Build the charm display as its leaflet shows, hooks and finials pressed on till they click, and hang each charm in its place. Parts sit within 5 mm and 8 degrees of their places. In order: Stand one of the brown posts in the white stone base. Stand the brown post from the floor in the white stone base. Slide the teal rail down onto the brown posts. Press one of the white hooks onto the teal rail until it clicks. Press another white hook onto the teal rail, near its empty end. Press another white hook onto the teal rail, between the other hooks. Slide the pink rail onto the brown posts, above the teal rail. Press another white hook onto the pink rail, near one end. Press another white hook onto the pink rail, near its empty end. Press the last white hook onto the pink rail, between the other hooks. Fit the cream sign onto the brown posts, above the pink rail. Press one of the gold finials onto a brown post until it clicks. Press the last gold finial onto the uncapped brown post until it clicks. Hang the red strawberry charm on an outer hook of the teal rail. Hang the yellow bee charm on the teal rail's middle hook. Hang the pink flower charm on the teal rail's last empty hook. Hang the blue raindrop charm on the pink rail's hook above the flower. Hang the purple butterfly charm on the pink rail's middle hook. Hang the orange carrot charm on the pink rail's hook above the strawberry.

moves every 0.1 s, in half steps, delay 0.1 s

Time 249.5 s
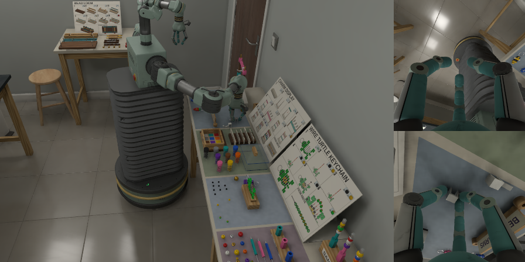C537 R563762626500600500400500497017t500468649i507504647m493504647e524698568 L474708780500600500595500468032t500524646i521488647m479488647e413655814

Rt500504500
Rt500504500
Rt500504500
Rt500505499
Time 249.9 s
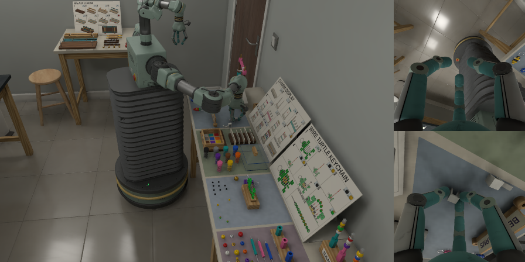C537 R563762626500600500400500497013t500473649i507504647m493504647e524698568 L474708780500600500595500468032t500524646i521488647m479488647e413655814

Rt500506499
Rt500506498
Rt500506498i499498499
Rt500507498m501498499
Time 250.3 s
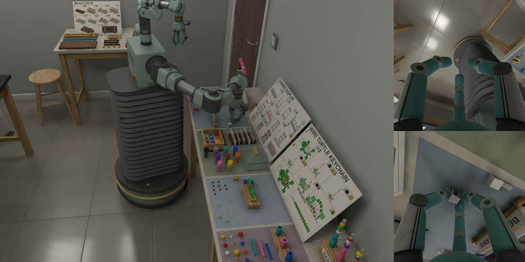C537 R563762626500600500400500497012t500475648i507505647m493505647e524698568 L474708780500600500595500468032t500524646i521488647m479488647e413655814

Rt500507498i498496499m501497499
Ri498496498m501496498
Ri499497499
R498486501
R498466501
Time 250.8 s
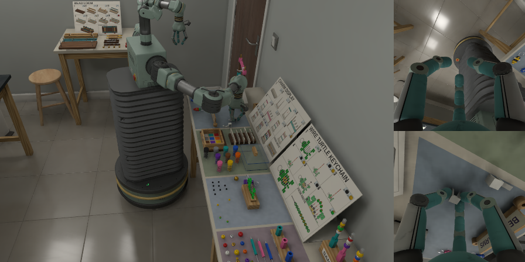C537 R563762626500600500400500497012t500476648i507505647m492505647e524698568 L474708780500600500595500468032t500524646i521488647m479488647e413655814

R492438506
R481416514
R470398530
R462386543
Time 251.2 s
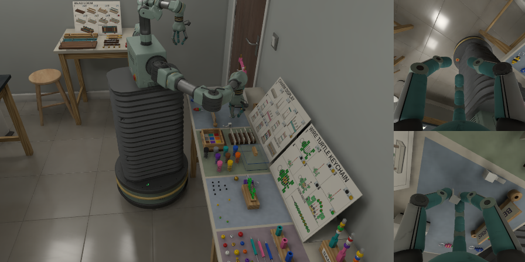C537 R561753627500600500400500497012t500476648i507505647m492505647e524694568 L474708780500600500595500468032t500524646i521488647m479488647e413655814

R458380554
R458378561
R460380567
R467382572
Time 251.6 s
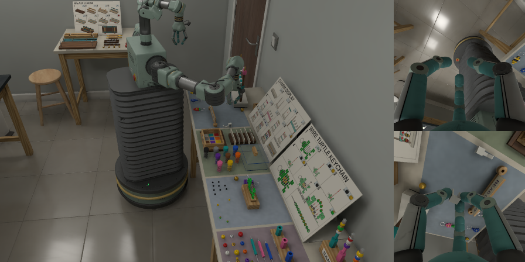C537 R556735635500600500400500497012t500476648i507505647m492505647e527688571 L474708780500600500595500468032t500524646i521488647m479488647e413655814

R470386577
R478388584
R484392589
R494396595
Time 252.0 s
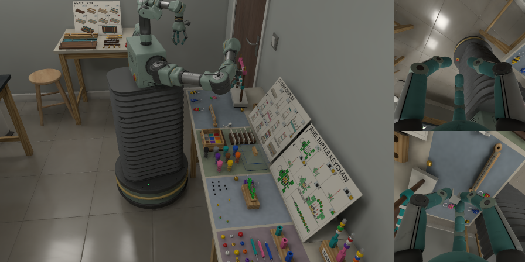C537 R550716648500600500400500497012t500476648i507505647m492505647e534677583 L474708780500600500595500468032t500524646i521488647m479488647e413655814

R503402600
R512410606500502500500
R523420610
R535432614
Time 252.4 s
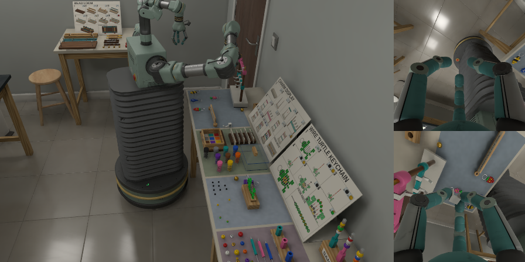C537 R550700664500600500400500497012t500476648i507505647m492505647e538665600 L474708780500600500595500468032t500524646i521488647m479488647e413655814

R549448616
R562462616
R571480612
R580498607
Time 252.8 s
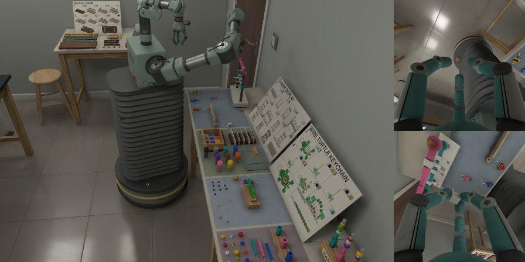C537 R559689687499600499400499498012t500476648i507505647m492505647e539654627 L474708780500600500595500468032t500524646i521488647m479488647e413655814

R577516592
R568528571
R548540544
R527552520
